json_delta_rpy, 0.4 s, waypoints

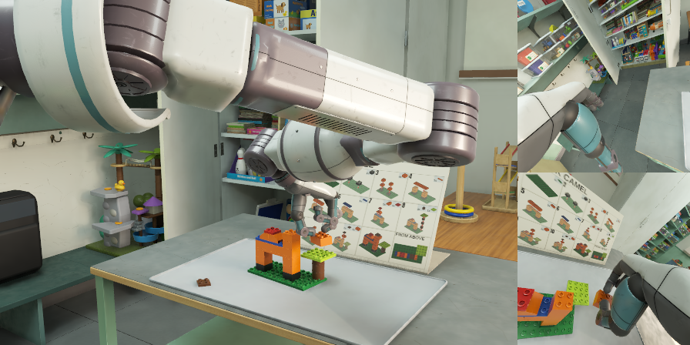R 672 -359 141, 1 -11 -99, 57 -82 10, 6, tips 24 39 133, 26 77 135, 9 56 79. L 683 236 465, 0 0 -100, -93 -37 0, 119, tips 22 14 152, 30 -130 154, 6 -130 154. Camera -559 -514 522, 96 23 -18, 24 -97 -1

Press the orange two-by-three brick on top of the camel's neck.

{"right": {"position": {"x": 24.2, "y": 54.1, "z": 25.4}, "rotation": {"roll": -1.1, "pitch": 0.1, "yaw": 15.2}, "grip": 0.00, "thumb": {"thumb_x": 0.9, "thumb_y": 6.3, "thumb_z": -2.7}, "index": {"index_x": 1.0, "index_y": -6.9, "index_z": -3.1}, "middle": {"middle_x": 0.0, "middle_y": 0.0, "middle_z": -0.1}}, "left": {"position": {"x": 0.1, "y": 0.1, "z": -0.3}}}
